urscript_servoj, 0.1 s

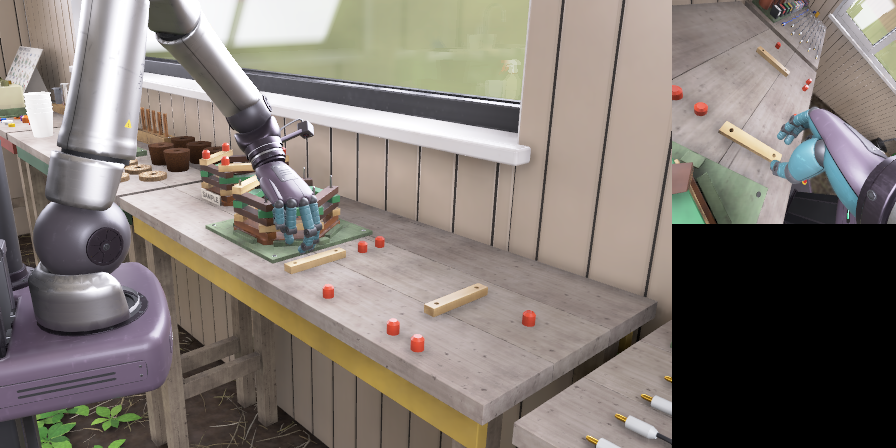R joints -28 17 15 113 -40 72 135, 392 138 53, 0 0 -100, 31 -95 0, 34, tips 15 22 125, 23 71 126, 6 71 126, -10 40 66, -22 39 60. Torso joints 516. Base. Camera 91 -819 422, 34 88 -32, 93 -36 -1
servoj([-0.4813, 0.3047, 0.2610, 1.9760, -0.6962, 1.2649, 2.3567])
rq_move(166)
set_thumb([0.015, 0.022, 0.125])
set_index([0.023, 0.071, 0.126])
set_middle([0.006, 0.071, 0.126])
set_ring([-0.010, 0.040, 0.066])
set_little([-0.022, 0.039, 0.060])
set_torso([0.516])
set_base([0.000, 0.000, 0.0000])

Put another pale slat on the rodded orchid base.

servoj([-0.4866, 0.3333, 0.2561, 1.9868, -0.7105, 1.2368, 2.3848])
set_little([-0.021, 0.039, 0.060])
